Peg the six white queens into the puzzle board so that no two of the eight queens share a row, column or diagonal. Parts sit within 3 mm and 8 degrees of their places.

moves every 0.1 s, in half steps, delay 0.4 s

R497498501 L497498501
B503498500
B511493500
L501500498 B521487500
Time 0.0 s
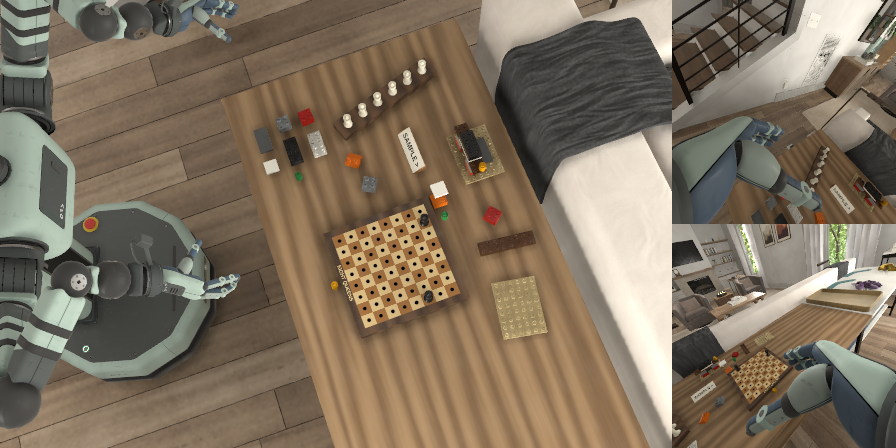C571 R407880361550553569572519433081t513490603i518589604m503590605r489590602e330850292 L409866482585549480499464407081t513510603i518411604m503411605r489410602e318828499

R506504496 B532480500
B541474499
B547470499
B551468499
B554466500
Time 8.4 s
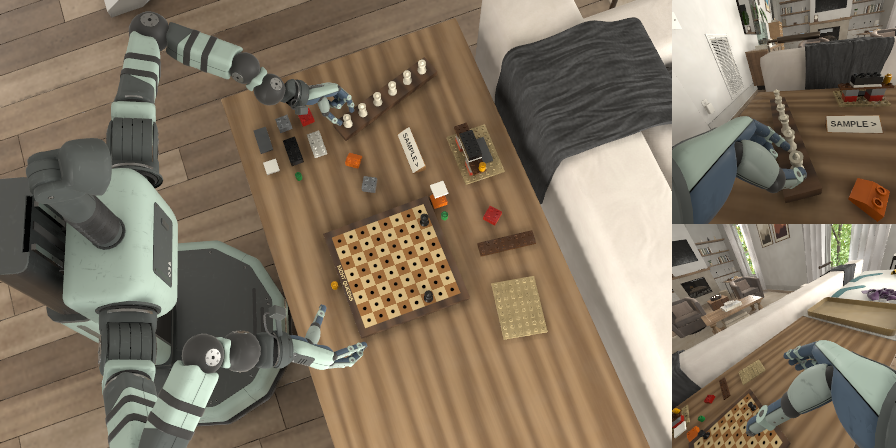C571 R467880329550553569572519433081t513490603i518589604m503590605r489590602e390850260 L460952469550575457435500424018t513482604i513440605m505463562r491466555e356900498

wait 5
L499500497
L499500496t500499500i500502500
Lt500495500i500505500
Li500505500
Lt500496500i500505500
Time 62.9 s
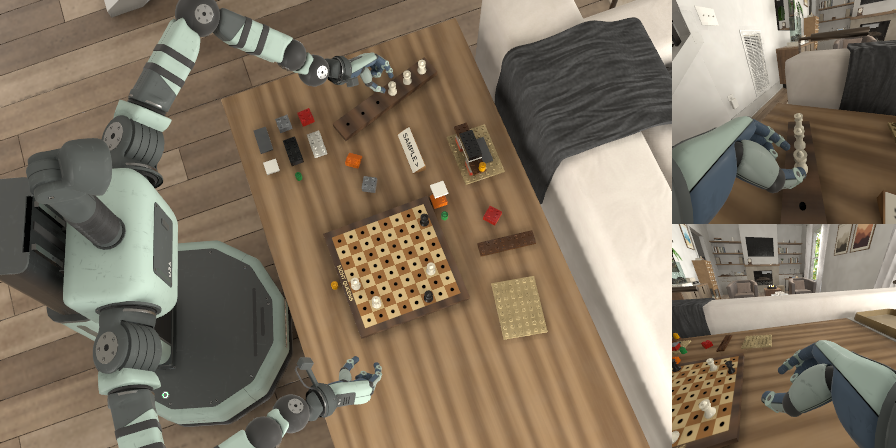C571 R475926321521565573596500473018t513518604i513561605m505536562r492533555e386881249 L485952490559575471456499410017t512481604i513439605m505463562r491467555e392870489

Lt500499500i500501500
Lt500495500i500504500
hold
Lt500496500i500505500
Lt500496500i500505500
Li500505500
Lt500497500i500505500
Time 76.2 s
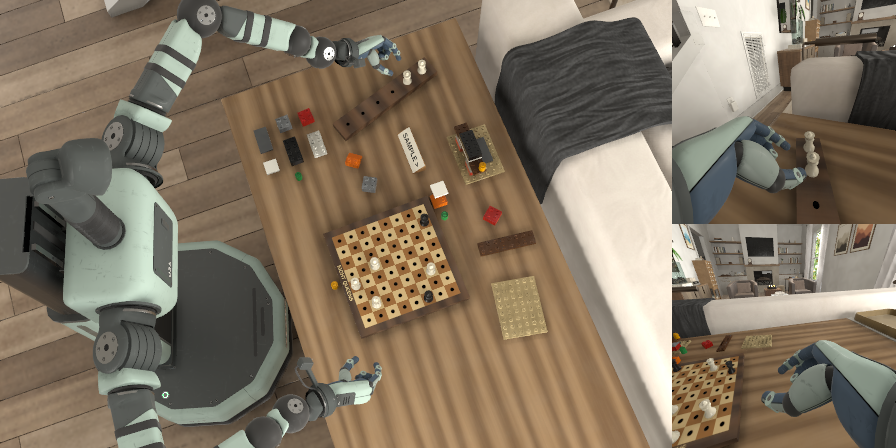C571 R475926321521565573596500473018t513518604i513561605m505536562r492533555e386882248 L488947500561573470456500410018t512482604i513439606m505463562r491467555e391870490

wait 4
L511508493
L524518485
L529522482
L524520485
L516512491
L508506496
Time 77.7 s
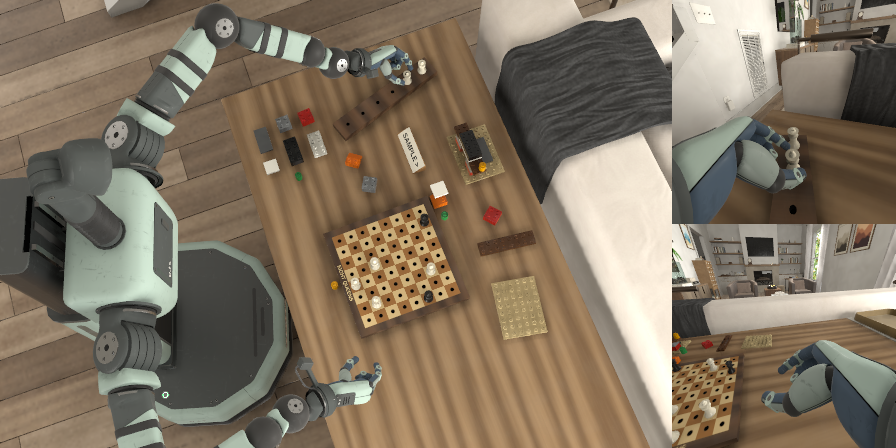C571 R475926321521565573596500473018t513518604i513561605m505536562r492533555e386882248 L495953496561573470457500410018t512482604i513439606m505463562r491467555e400874485

Lt500496500i501507500
Lt500496500i501507500
Lt500496500i501507500
Lt500496500i501507500
Lt500498499i500505498
Lt501493498i501508497m500500498r500499499
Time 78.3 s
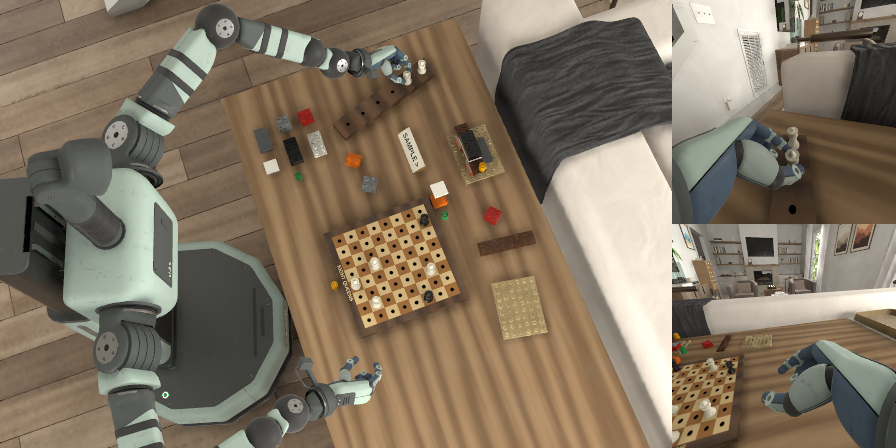C571 R475926321521565573596500473018t513518604i513561605m505536562r492533555e386882248 L495953496561573470457500410008t513476604i513448606m505463562r491467555e400874485

Lt501488496i502512495m500500497r500500497
Li502511496
Lt501487497i502512496m500500497r500500498
Lr500500498
Lt502488497m500500497r500500498
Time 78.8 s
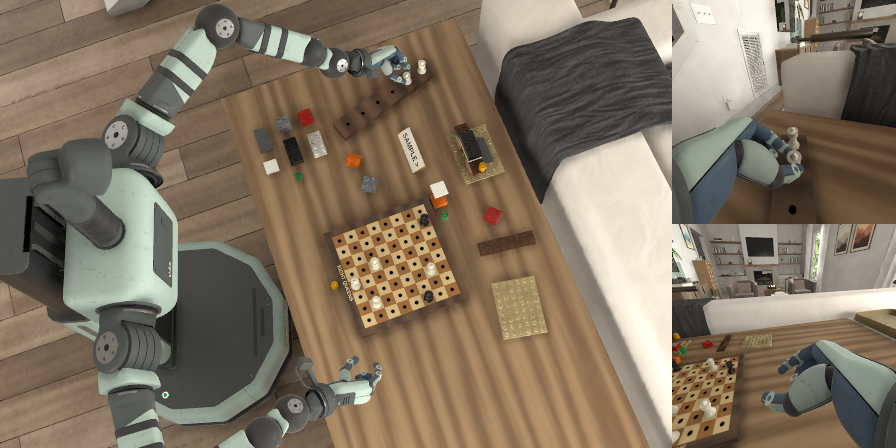C571 R475926321521565573596500473018t513518604i513561605m505536562r492533555e386882248 L495953496561573470457500410006t512475604i513451606m505463561r491466554e400874485

Lr500500498
L498496499
L498488499m500500498r500499498
L498478499
L498464499
L497452495m500500498r500499499
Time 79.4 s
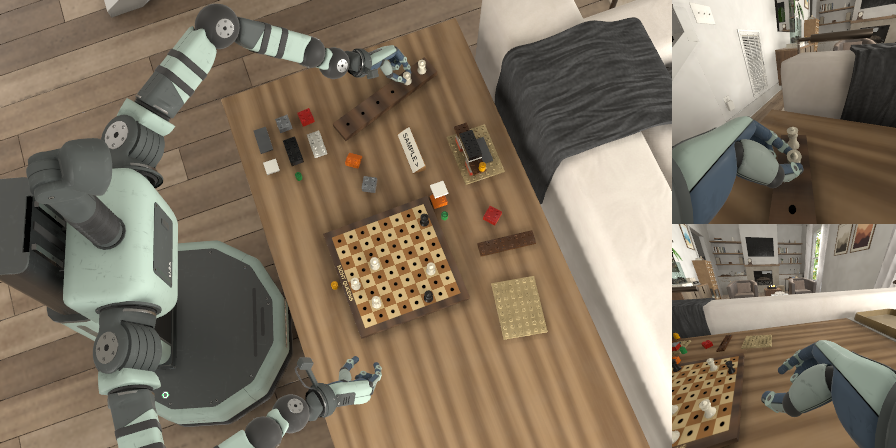C571 R475926321521565573596500473018t513518604i513561605m505536562r492533555e386882248 L495953496561573470457500410005t512475604i513451606m505463557r491466550e400874485

L495444477e481476506
L494444454500504500500e482472503
L492458428500510500500
L493476407500516500500
L492490396500520500500
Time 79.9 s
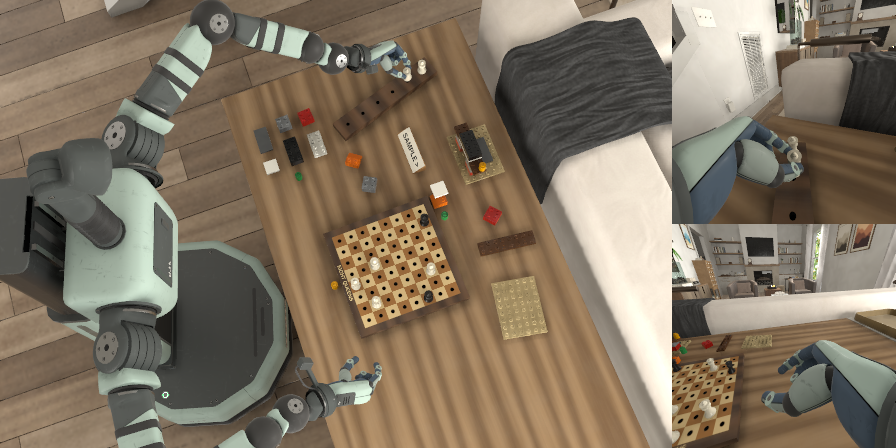C571 R475926321521565573596500473018t513518604i513561605m505536562r492533555e386882248 L495944495561573470456500410005t513475605i513451606m506463554r491465548e396868486

L490498396500522500500
L492498396500524500500
L492498396500526500500
L492500398500526500500
L490500398500528500500
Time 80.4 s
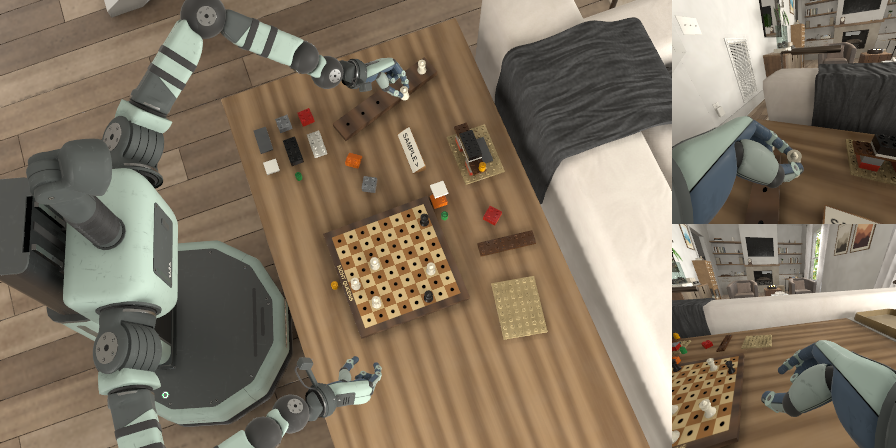C571 R475926321521565574596500473018t513518604i513561605m505536562r492533555e386882248 L493937473557573463445500416005t513475605i513451606m506463553r491464548e397863484

L492500398498528499500
L492500398498528499500e529500476
L492500396500528500500e530498472
L492498396500526500500e535498465
L491498396500524500500e537498460
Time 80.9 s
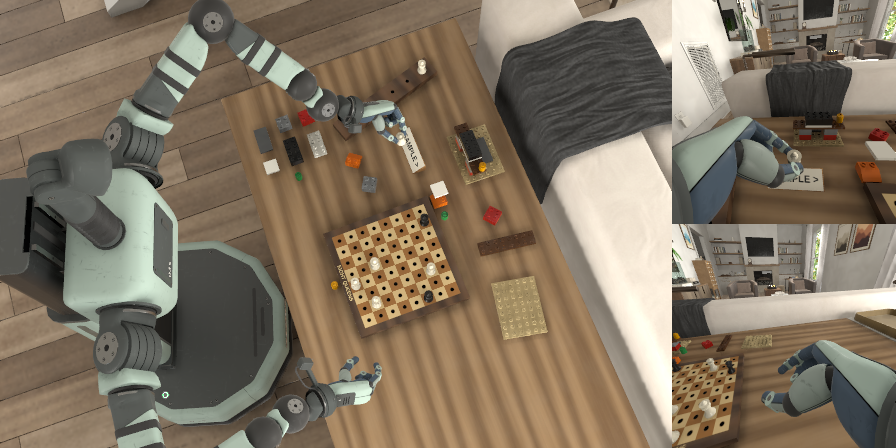C571 R475926321521565574596500473018t513518604i513561605m505536562r492533555e386882248 L491937445546573450427500432005t513475605i513451606m506463553r491464548e403860479

L491498396500522500500
L491504402500518500500
L491508406498514499500
L493518420498508499500
L493530439
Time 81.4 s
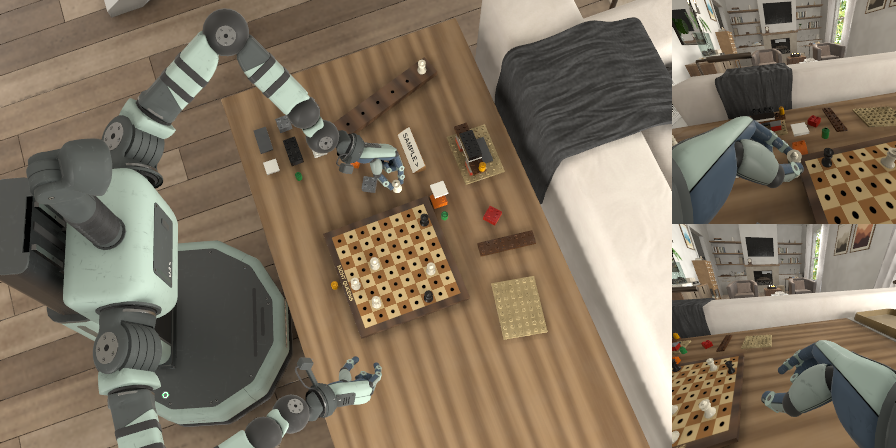C571 R475926321521565574596500473018t513518604i513561605m505536562r492533555e386882248 L489937416533573441413500451005t513475605i513451606m506463553r491464548e411859469

L496534463
L497534484
L497526497
L497518501
L499510502
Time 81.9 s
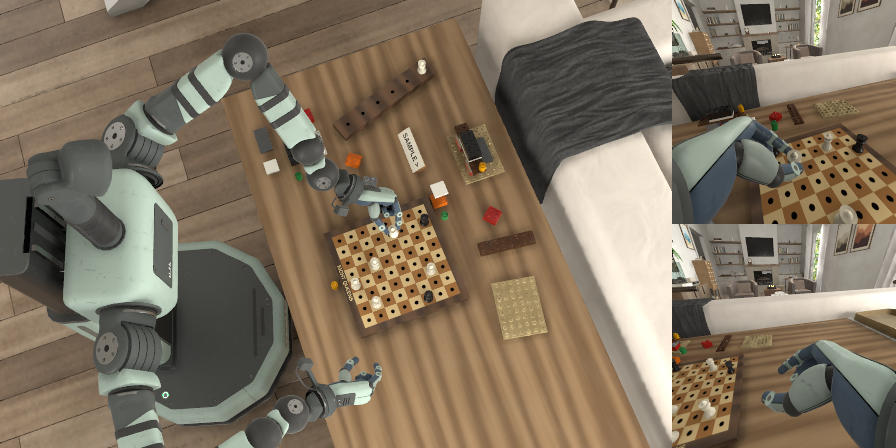C571 R475926320521564574596500473018t513518604i513561605m505536562r492533555e386882248 L487942395528573438409500459005t513475605i513451606m506463553r491464548e421862457

hold
L497500501
hold
hold
hold
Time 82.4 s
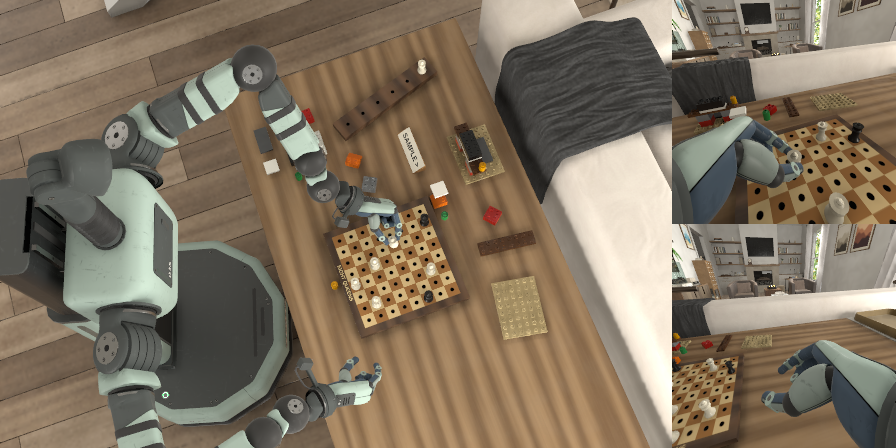C571 R475926320521564574596500473018t513518604i513561605m505536562r492533555e386882248 L487948394528573438409500459005t513475605i513451606m506463553r491464548e422865455

hold
hold
L499498504
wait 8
L499502502497500503500
L501504503494500504500
L501504503
L499504502499500502500
L497504501
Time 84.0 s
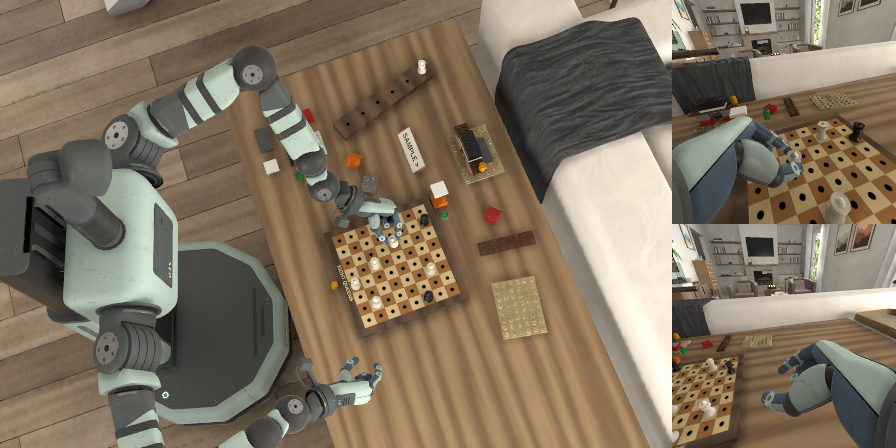C571 R475926320521564574596500473018t513518604i513561605m505536562r492533555e386882248 L487948394528573438409500459005t513475605i513451606m506463553r491464548e422866456

L497504501
L497506501
L497506501
hold
hold
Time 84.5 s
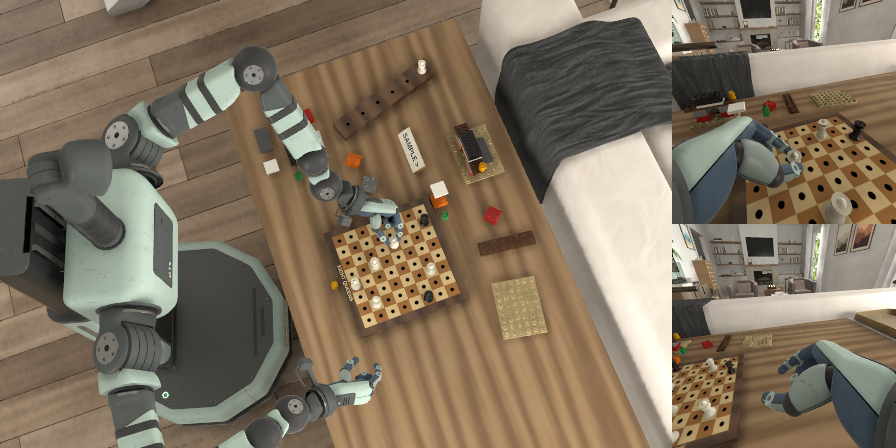C571 R475926320521564574596500473018t513518604i513561605m505536562r492533555e386882248 L488949394526572436409497459005t513475605i513451606m506463553r491464548e422867456

hold
L499502502
L499508502
L497510501
L497508501t501491497i502509497m500499499r500499499
Lt500497499i500503499m500500499r500500499
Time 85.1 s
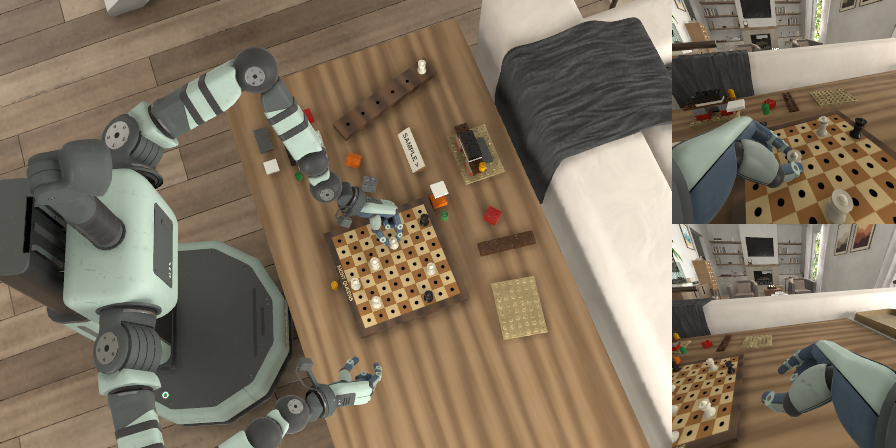C571 R475926320521564574596500473018t513518604i513561605m505536562r492533555e386882248 L488951394526572436409497459005t513475605i513451606m506463553r491464548e423867456

Lt500501500i499500500m500501500r500501500
L497500501i500499500m500501501r500501501
Lt500501500i500499500r500500501
Lt500501500
Lt500503500i499497500
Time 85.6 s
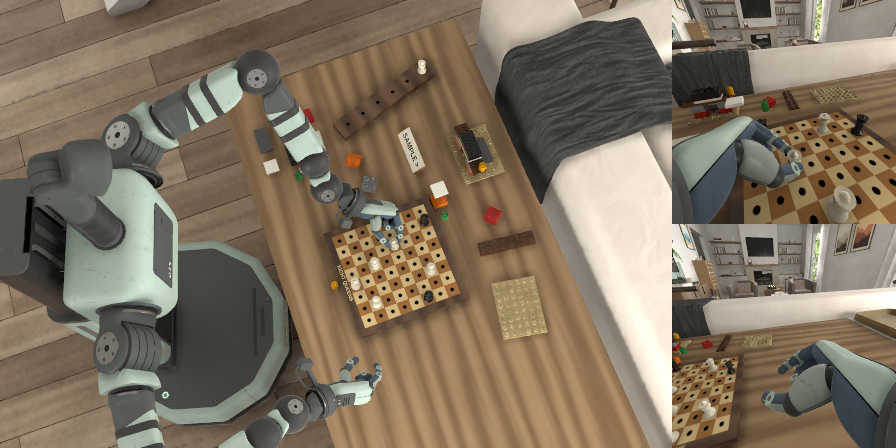C571 R475926320521564574596500473018t513518604i513561605m505536562r492533555e386882248 L488953394526572436409497459006t513475604i513450606m506463553r491464547e423869455

Lt500506500i499492499m500500502r500501502
Lt500507500i500491499m500502503r500501504
Lt500504500m500500505r500501505
Lt500501500m500500505r500501505
Lt500499500m500499505
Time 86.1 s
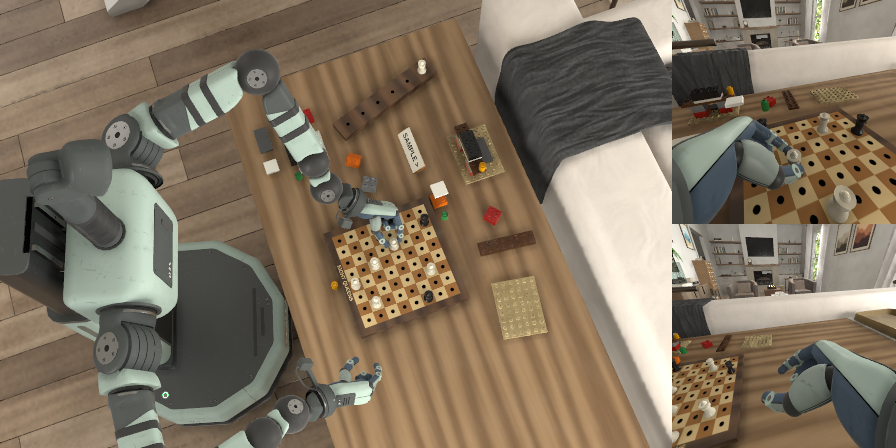C571 R475926320521564574596500473018t513518604i513561605m505536562r492533555e386882248 L488953394526572436409497459012t513479605i513446606m506463554r491465548e423869455

hold
hold
L497484501r500500501
L499470504
L501456517
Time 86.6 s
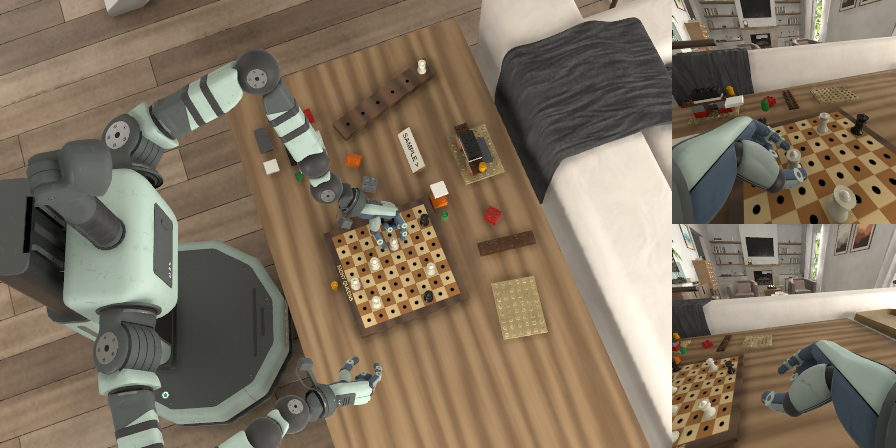C571 R475926320521564574596500473018t513518604i513561605m505536562r492533555e386882248 L488953394526572436409497459018t513482605i513439605m506464561r491466555e423869455

L503452537
L503460566500496500500
L506474590501492498500e462492557
L506486608501486498500e459500560
L506494614500480500500e461504552
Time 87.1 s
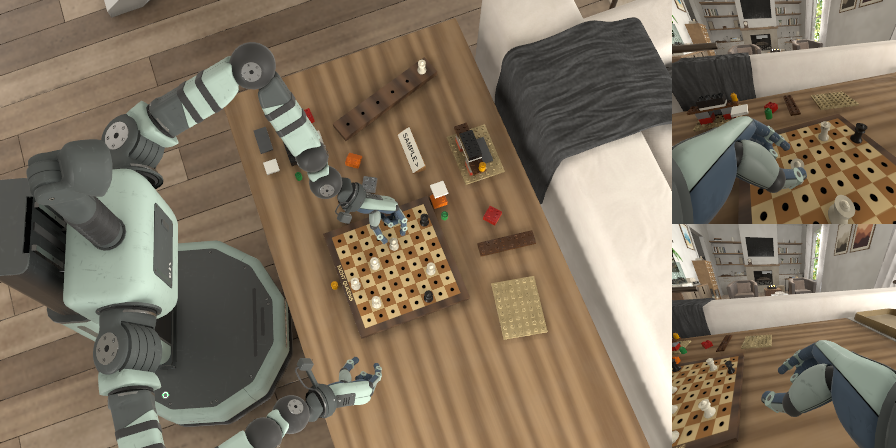C571 R475926320521564574596500473018t513518604i513561605m505536562r492533555e386882248 L488945397526572436409497459018t513482605i513439605m506464562r491466556e420863459

L506498614500476500500e464504545
L506498616503474499500e466506539
L506498614503472499500e467506535
L506500614503472499500
L506498614501470498500
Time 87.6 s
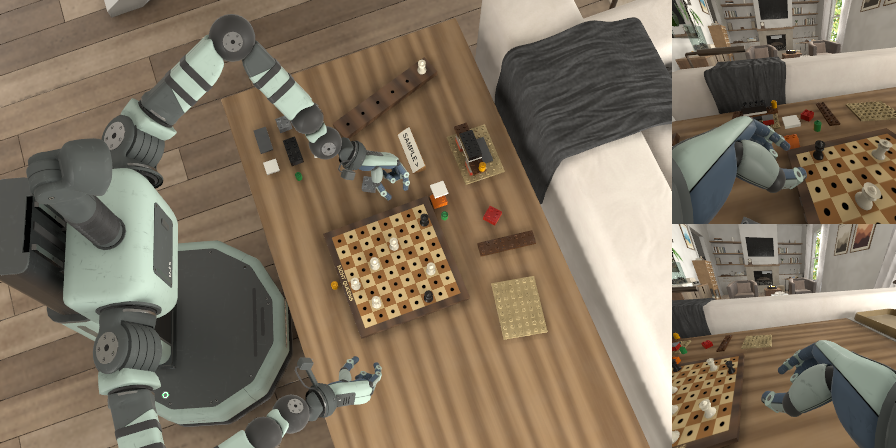C571 R475926321521564574596500473018t513518604i513561605m505536562r492533555e386882248 L490941425536572441416497446018t513482605i513439605m506464562r491466556e409862473

L506498614500470500500
L507498612502470501500
L508498610503472499500
L505498611503474499500
L506498609503476499500
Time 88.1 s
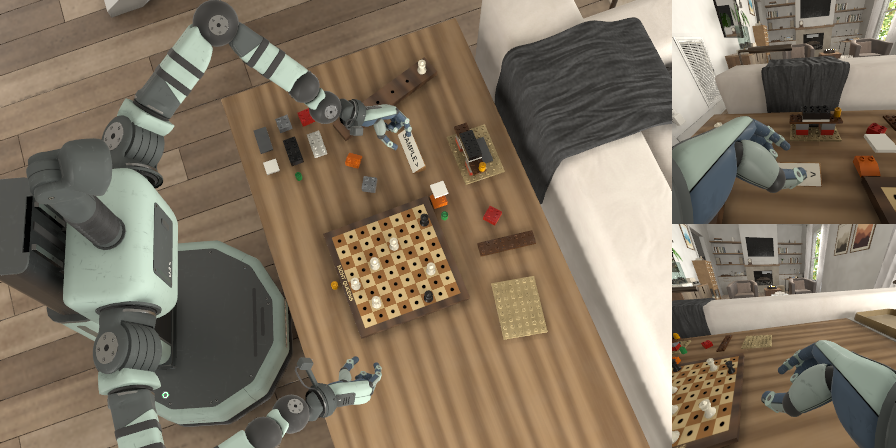C571 R475926321521565574596500473018t513518604i513561605m505536562r492533555e386882248 L493942456550573453433498426018t513482605i513439605m506464562r491466556e401864482

L506498608503480499500
L505504605500484500500
L505506592500490500500
L506508578
L503512562
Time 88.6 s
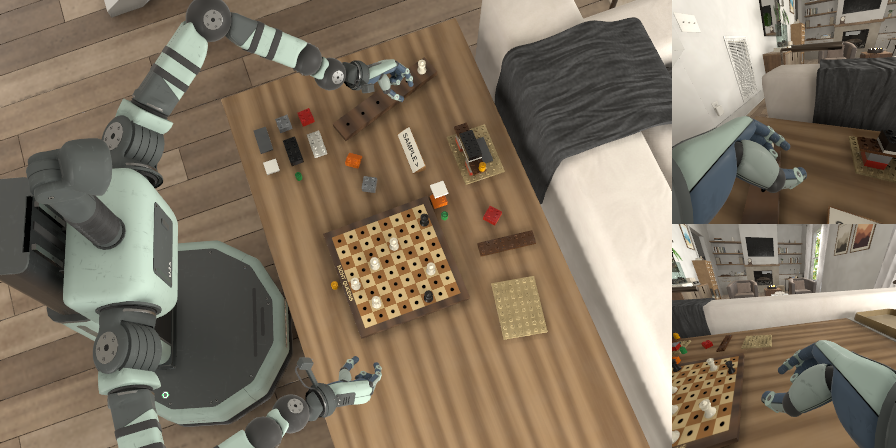C571 R475926321521565574596500473018t513518604i513561605m505536562r492533555e386882248 L495942486560573467452500412018t513482605i513439605m506464562r491466556e397866485

L501514542
L501516523
L499514508
L499508502
L498502499
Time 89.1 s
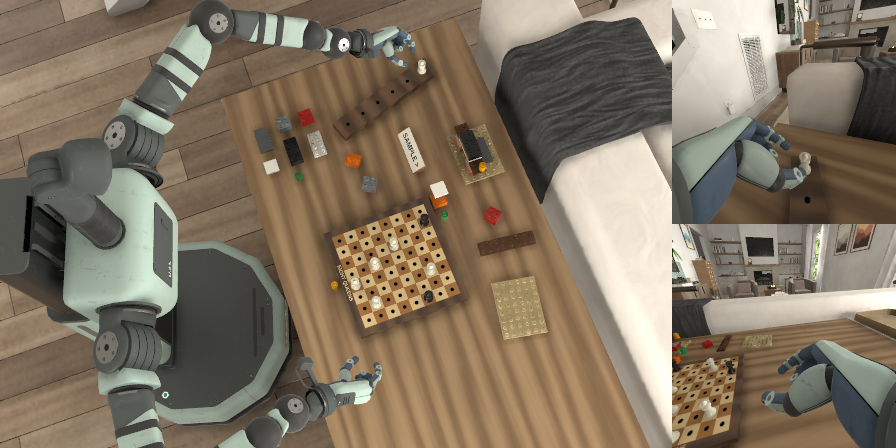C571 R475926321521565573596500473018t513518604i513561605m505536562r492533555e386882248 L497945506561573470456500410018t513482605i513439605m506464562r491466556e398872486

hold
hold
hold
hold
hold
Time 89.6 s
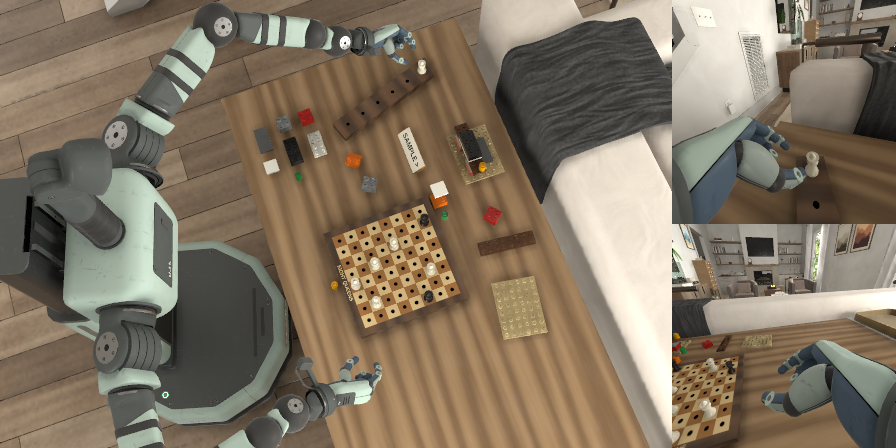C571 R475926321521565573596500473018t513518604i513561605m505536562r492533555e386882248 L497947507561573470456500410018t513482605i513439605m506464562r491466556e399874486

L499498497
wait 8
L511508493
L526518485
L529522482
L524520485
L514514490
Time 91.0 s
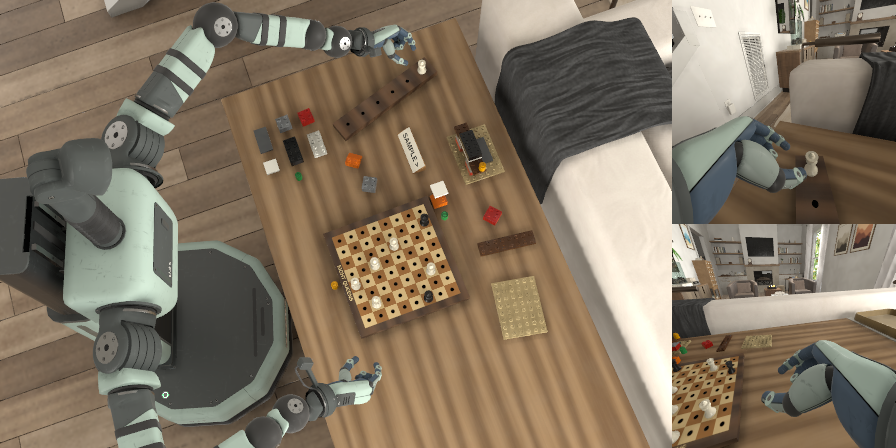C571 R475926321521565573596500473018t513518604i513561605m505536562r492533555e386882248 L498948506561573470456500410018t513482605i513439605m506464562r491466556e400874485

L508506494
hold
hold
hold
Lt500496500i500502500
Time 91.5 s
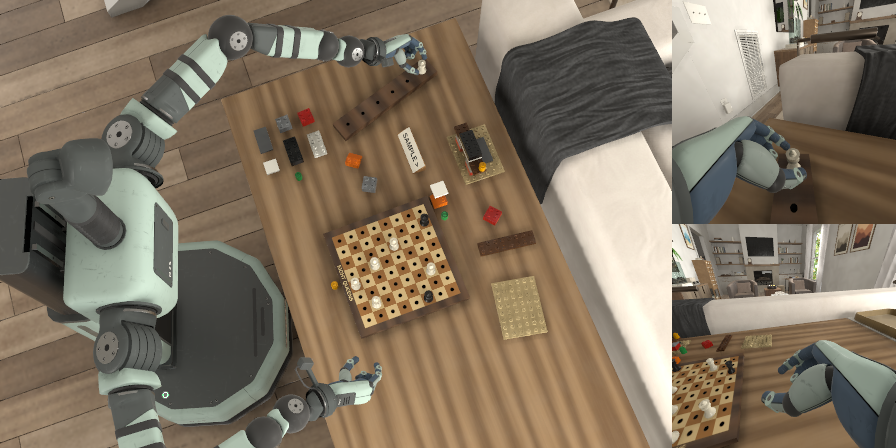C571 R475926321521565573596500473018t513518604i513561605m505536562r492533555e386882248 L504953503561573470456500410018t513482605i513439605m506464562r491466556e407879481

Lt500495500i500504500
Lt500495500
Lt500495500i500504500
Lt500496500i500504500
Lt500496500i500504500
Lt500496500i500504500
Lt500495500i500504500
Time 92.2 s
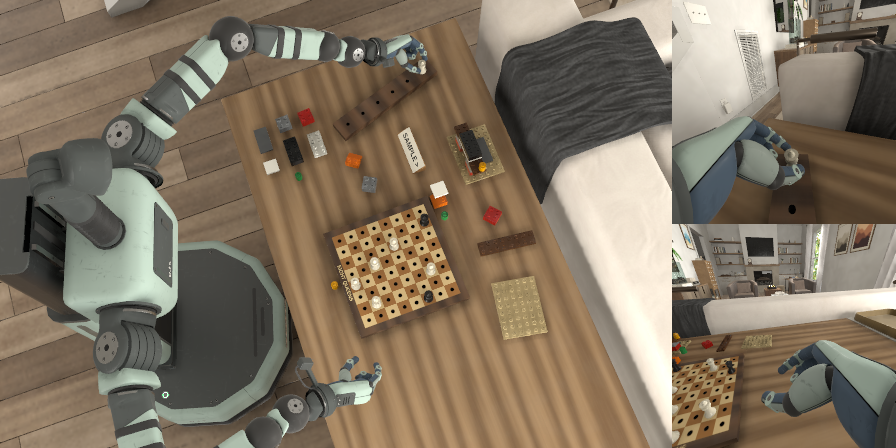C571 R475926321521565574596500473018t513518604i513561605m505536562r492533555e386882248 L504953503561573470456500410010t513476605i513443605m506464562r491466556e407879481

Lt500497499i500502499
Lt500494498i501507498m500500499r500500498
Lt501490496i502511496m500500497
Lr500500497
Lt501489497i502511497m500500497
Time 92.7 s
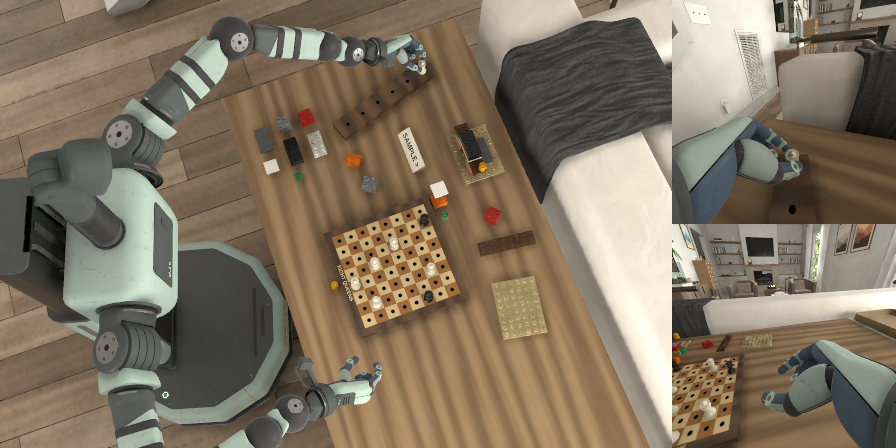C571 R475926321521565574596500473018t513518604i513561605m505536562r492533555e386882248 L504953503561573470456500410005t513473605i513446605m506464562r491466555e407879481

Lt501489497i501510497m500500497r500500498
Lr500500498
Lm500500497r500500498
hold
L498494499m500500498r500499498
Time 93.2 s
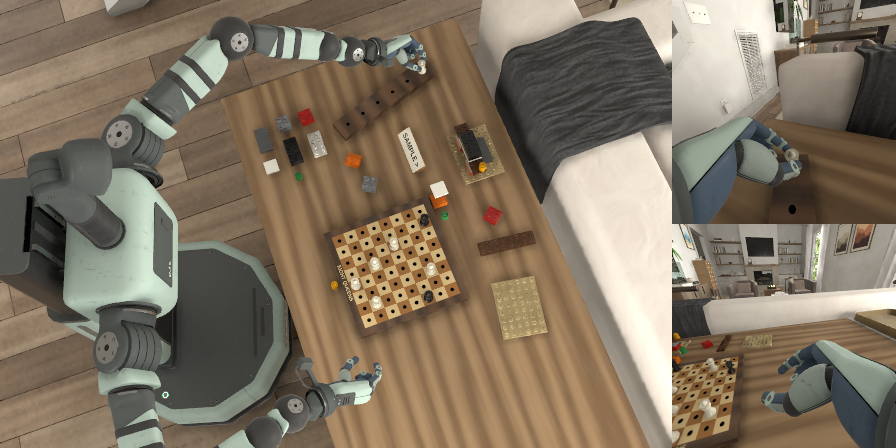C571 R475926321521565573596500473018t513518604i513561605m505536562r492533555e386882248 L504953503561573470456500410004t513472604i513447605m506463558r491466552e407879481

L498484499
L498470499m500499498r500499498
L496456499
L494446487
L488442466500502500500r500499499
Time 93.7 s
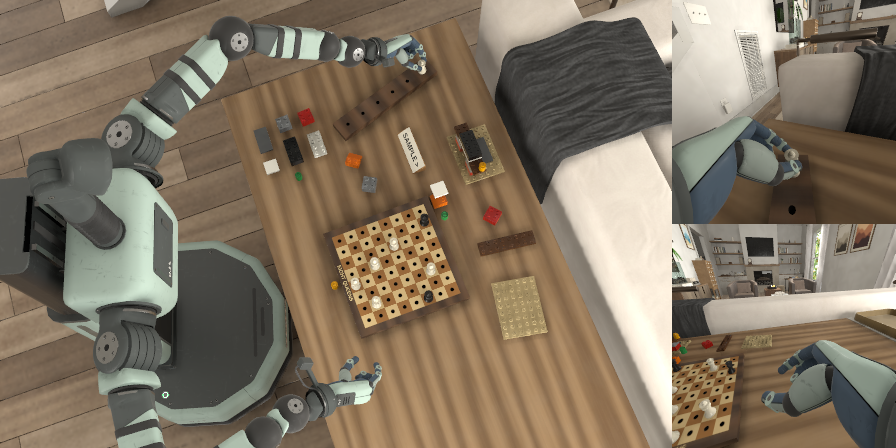C571 R475926321521565573596500473018t513518604i513561605m505536562r492533555e386882248 L504951503561573470456500410004t513472604i513447605m506463555r491466549e406878481

L482452441500506500500e473462510
L474468420500512500500
L472484408500518500500
L472494402500522500500
L472500402500522500500
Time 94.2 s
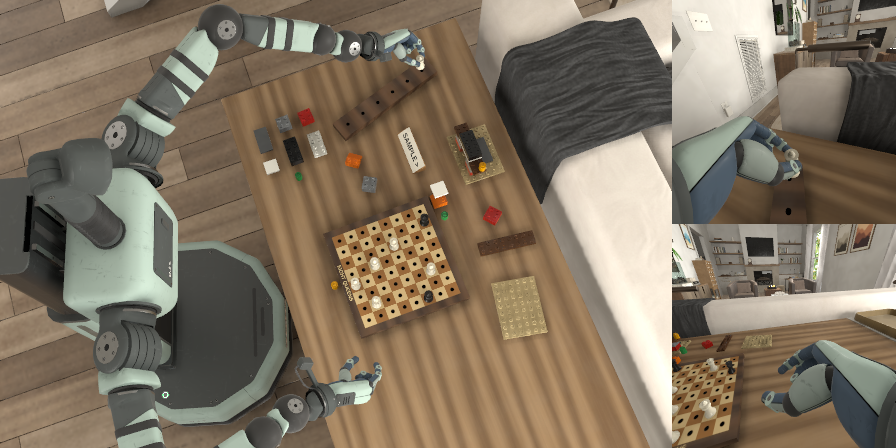C571 R475926321521565574596500473018t513518604i513561605m505536562r492533555e386882248 L502939496561573469454500411004t513472604i513447605m506462553r491464547e401868483

L470500401500524500500
L470500401500526500500
L472500402500528500500
L472500402500528500500
L472498402500528500500e508498494
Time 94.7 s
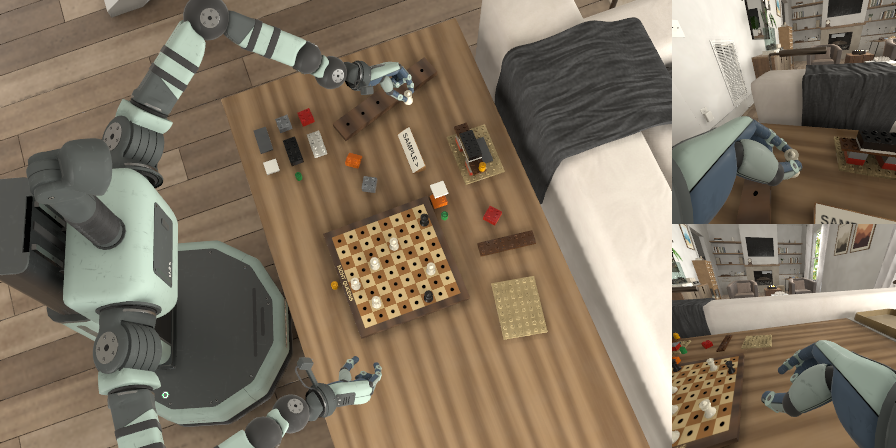C571 R475926321521565574596500473018t513518604i513561605m505536562r492533555e386882248 L495937470554573458438501422004t513472604i513447605m506462553r491464547e397863484

L472498402499528502500
L472500402497526501500
L472500400498524499500
L470500399500522500500
L472500402500520500500
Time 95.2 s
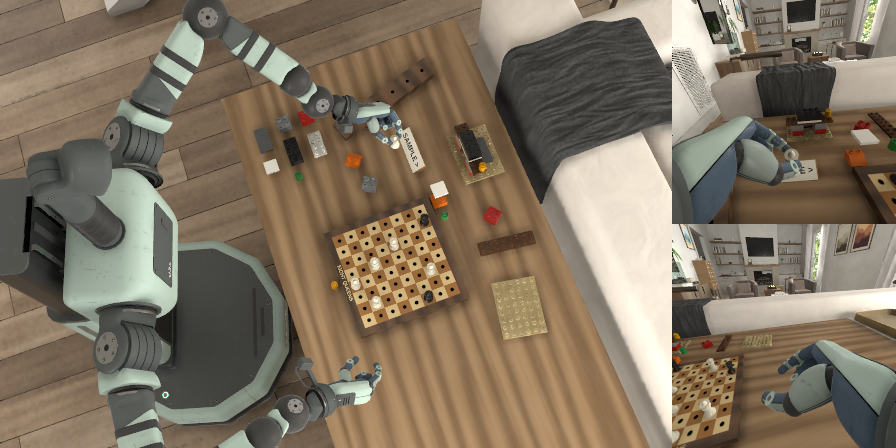C571 R475926321521564574596500473018t513518604i513561605m505536562r492533555e386881248 L487937443541574446420500440004t513472604i513447605m506462553r491464547e398861483

L471504404500518500500
L473514415498512499500
L477526429498506499500
L485534451
L492536474
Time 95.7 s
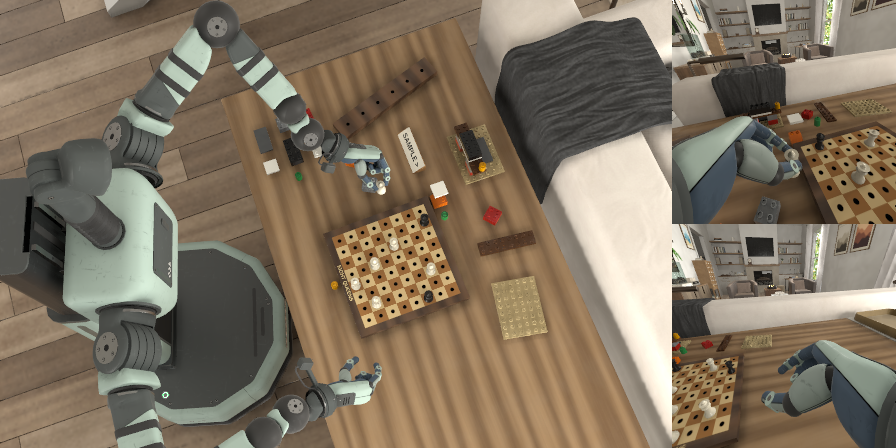C571 R475926321521565574596500473018t513518604i513561605m505536562r492533555e386881248 L479937416530573439410500457004t513472604i513447605m506462553r491464547e406858475

L495532490
L498522499
L499512502
L497506501
L497502501
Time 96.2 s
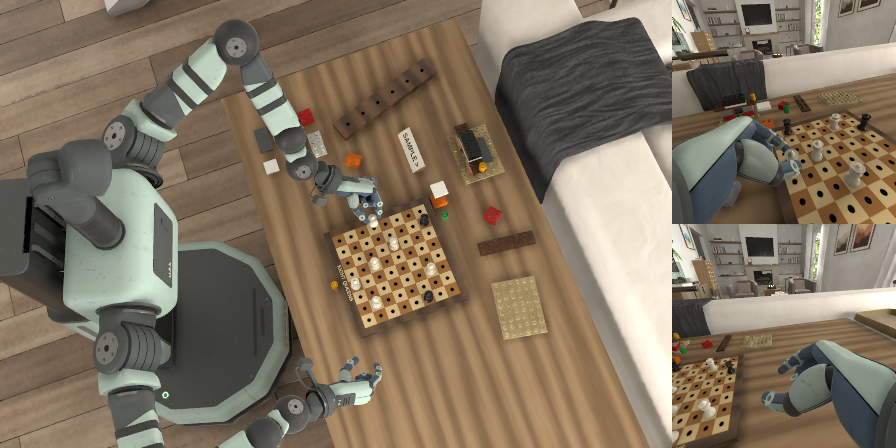C571 R475926320521565574596500473018t513518604i513561605m505536562r492533555e386881248 L476947404528573438409500459004t513472604i513447605m506462553r491464547e414863468

hold
hold
hold
hold
hold
hold
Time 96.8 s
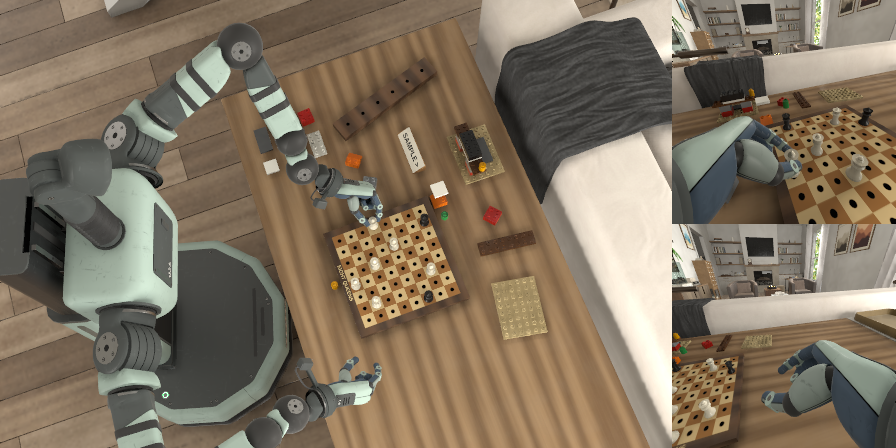C571 R475926320521564574596500473018t513518604i513561605m505536562r492533555e386881248 L476948404528573438409500459004t513472604i513447605m506462553r491464547e415864468

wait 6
L497500501
L498502499
L498504499
L500504500
L499504502
L497504501
L497506501
L497506501
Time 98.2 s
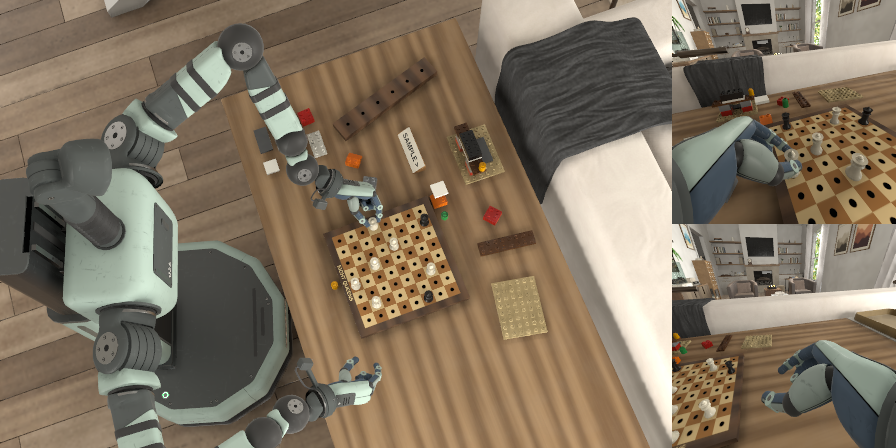C571 R475926320521564574596500473018t513518604i513561605m505536562r492533555e386881248 L476949404528573438409500459004t513472604i513447605m506462553r491464547e415865467

hold
hold
hold
L500504500
L500508500
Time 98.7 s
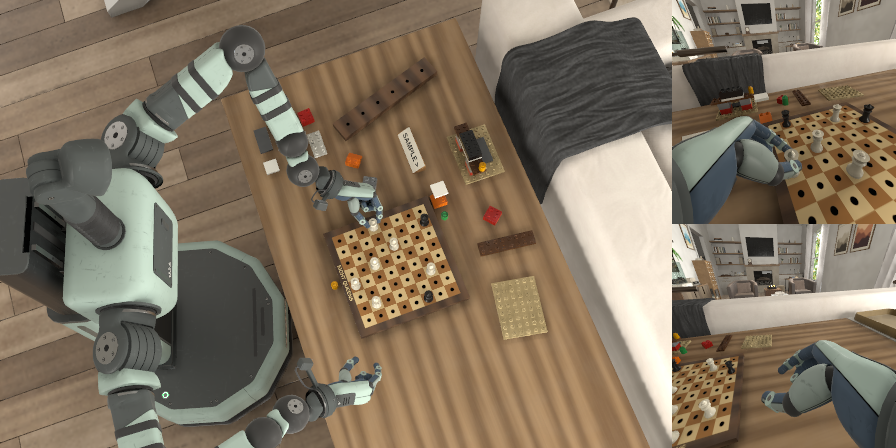C571 R475926320521564574596500473018t513518604i513561605m505536562r492533555e386881248 L476950404528573438409500459004t513472604i513447605m506462553r491464547e416866467

L499510502
L497508501t500492498i501508498
L497506501t500497499i500503499
Lt500501500i500499500
L497500501
Lt500501500i500499500
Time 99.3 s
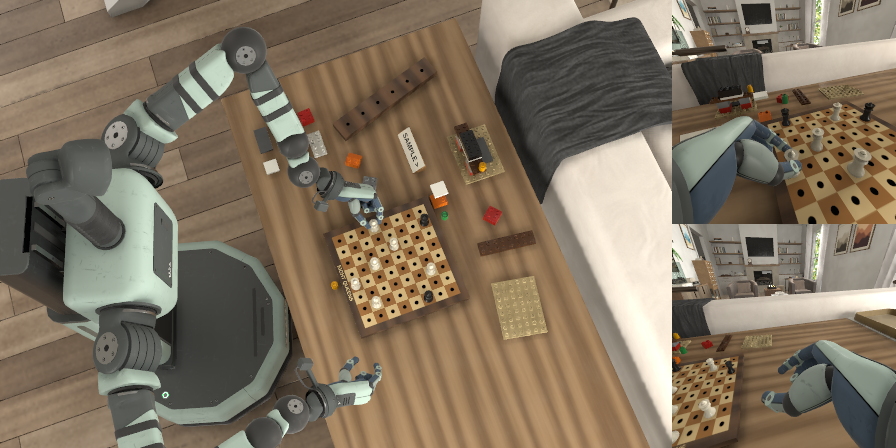C571 R475926320521564574596500473018t513518604i513561605m505536562r492533555e386881248 L476952404528573438409500459004t513472604i513447605m506462553r491464547e417867467

Lt500501500i500499500
Lt500503500i500497500
Lt500508500i500494500m500501503r500501502
Lm500501506r500501504
Li500497500m500501506r500501504
